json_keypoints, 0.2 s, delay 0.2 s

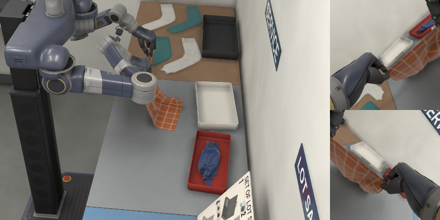R 361 76 1032, 20 0 -98, 97 14 19, 0, tips 14 39 125, 19 50 125, 6 45 63, -10 43 56, -22 42 51. L 362 289 1032, 20 0 -98, -97 14 -20, 0, tips 15 -38 125, 17 -50 125, 6 -45 62, -10 -43 56, -22 -42 51. Base. Camera 508 -1517 2175, -3 78 -63, 100 7 4
{"right": {"points": [337.5, 75.6, 1149.8, 351.2, 74.3, 1030.2, 370.7, 77.0, 1034.0], "thumb": [13.6, 39.3, 124.9], "index": [18.5, 50.0, 125.3], "middle": [6.3, 44.7, 63.1], "ring": [-10.1, 42.6, 55.8], "little": [-21.7, 41.7, 50.6]}, "left": {"points": [337.8, 288.7, 1149.6, 352.5, 290.3, 1030.1, 371.9, 287.5, 1034.1], "thumb": [14.6, -38.4, 125.0], "index": [16.8, -50.1, 125.2], "middle": [6.5, -45.2, 62.4], "ring": [-10.4, -43.2, 55.7], "little": [-21.9, -41.8, 51.0]}, "base": [0.0, 0.0, 0.000]}

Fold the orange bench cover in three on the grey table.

{"right": {"points": [317.0, 75.9, 1135.0, 328.7, 74.2, 1015.2, 348.2, 77.0, 1018.7], "thumb": [15.8, 52.9, 120.5], "index": [18.9, 39.2, 121.3], "middle": [6.4, 44.7, 63.0], "ring": [-10.3, 42.8, 55.5], "little": [-21.0, 40.9, 51.3]}, "left": {"points": [318.1, 288.3, 1135.5, 330.2, 289.9, 1015.7, 349.7, 287.1, 1019.3], "thumb": [16.3, -51.4, 120.8], "index": [18.8, -39.6, 121.6], "middle": [6.5, -44.4, 63.0], "ring": [-10.6, -43.6, 55.4], "little": [-21.2, -40.9, 51.4]}, "base": [-0.1, 0.0, 0.000]}
